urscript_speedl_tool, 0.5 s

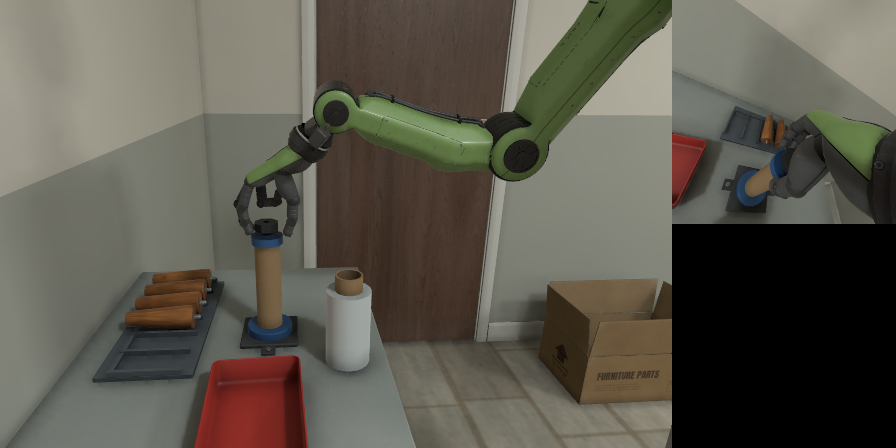R -106 239 725, 0 100 0, -97 0 23, 51, tips 14 17 124, 24 81 126, 5 86 126, -10 40 66. Camera 1251, 0 30 95, 100 -1 0

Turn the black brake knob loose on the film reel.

speedl(in_tool([-0.088, 0.082, -0.003, 0.00, -0.01, 0.27]), a=5)
rq_move(134)
set_thumb([0.000, 0.000, 0.000])
set_index([0.000, -0.001, 0.000])
set_middle([0.002, -0.003, 0.000])
set_ring([0.000, 0.000, 0.000])
